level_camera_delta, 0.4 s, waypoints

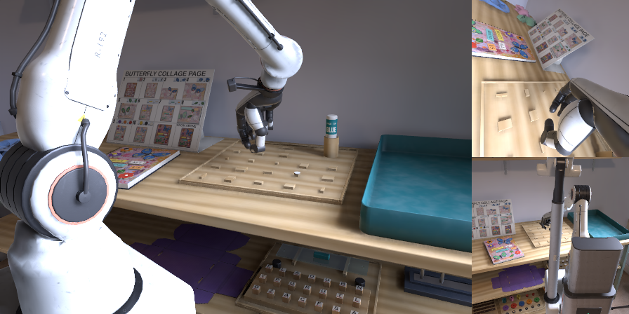R 32 289 938, 0 100 2, -34 -2 94, 7, tips 24 46 155, 25 88 157, 9 61 105, -14 57 94, -30 55 85. Base. Camera 353, -1 31 95, 100 4 0

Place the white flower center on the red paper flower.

R621510436499496499499t500499500i500499500m500501500r500501499l501500499
